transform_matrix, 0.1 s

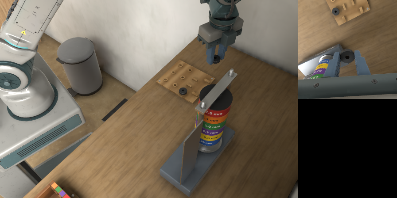R 543 -326 245, 0 -1 -100, 99 -14 0, 29. Base. Camera 58 -698 822, 33 51 -79, 80 -60 -5
matrix: 0.140 0.990 -0.001 0.543 0.990 -0.140 -0.007 -0.326 -0.007 0.000 -1.000 0.245; gripper: 0.029
base: 0.000 0.000 0.000

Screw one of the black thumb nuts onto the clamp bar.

matrix: -0.112 0.994 0.000 0.520 0.994 0.112 -0.007 -0.357 -0.007 -0.001 -1.000 0.286; gripper: 0.018
